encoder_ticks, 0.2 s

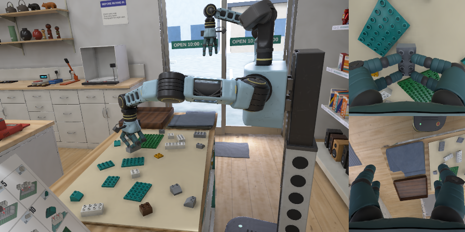R joints 2 140 27 92 -36 107 113, 359 -310 426, 0 0 -100, 0 100 0, 112, tips 19 -66 131, 19 66 131, -19 66 131, -19 -66 131. L joints 104 31 -123 68 -69 71 11, 581 232 54, 0 1 -100, 94 -34 0, 13, tips 19 14 109, 19 -16 109, -19 -16 109, -19 15 109. Torso joints 651. Base. Camera 0 1060 518, 39 -87 -31, -92 -39 -6
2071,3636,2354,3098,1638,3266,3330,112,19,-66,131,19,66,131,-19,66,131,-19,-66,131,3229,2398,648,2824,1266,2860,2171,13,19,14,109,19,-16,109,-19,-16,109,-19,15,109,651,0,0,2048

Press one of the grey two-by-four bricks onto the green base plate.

2071,3636,2354,3098,1638,3266,3330,112,19,-66,131,19,66,131,-19,66,131,-19,-66,131,3200,2265,665,2741,1293,2863,2388,0,19,9,106,19,-8,104,-19,-8,105,-19,6,103,651,0,0,2048
